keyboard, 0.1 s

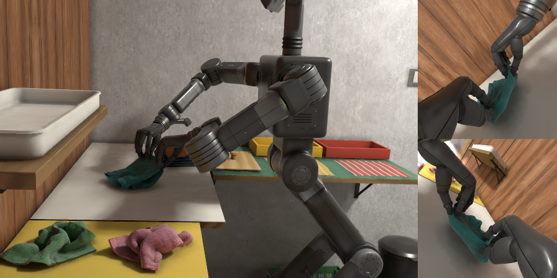R -212 401 1569, -19 91 -38, -42 -42 -81, 0, tips 18 39 125, 25 55 126, 1 52 127, -13 47 121, -28 49 110. L -143 399 1475, -42 91 5, 90 42 -11, 2, tips 17 -36 126, 22 -52 126, 9 -53 127, -12 -47 122, -28 -49 109. Base. Camera 1283, 1 20 98, 100 -5 0

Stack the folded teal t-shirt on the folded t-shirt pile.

R> a4 r10 s3 L> a4 r10 s3 x2
